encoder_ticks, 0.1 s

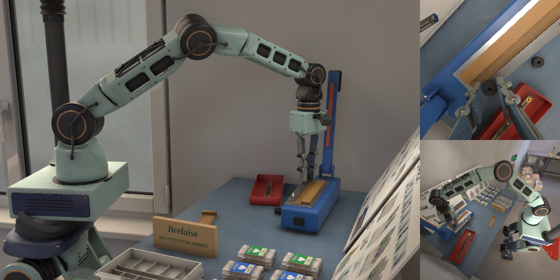R joints -5 51 28 67 -24 67 -103, 616 210 98, 0 0 -100, -70 -71 0, 23. Torso joints 363. Base. Camera 512 -1081 463, -13 97 -20, 99 13 -1
1997,2625,2371,2813,1780,2815,881,23,363,0,0,2048

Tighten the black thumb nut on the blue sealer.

1965,2606,2305,2823,1834,2795,1164,13,363,0,0,2048
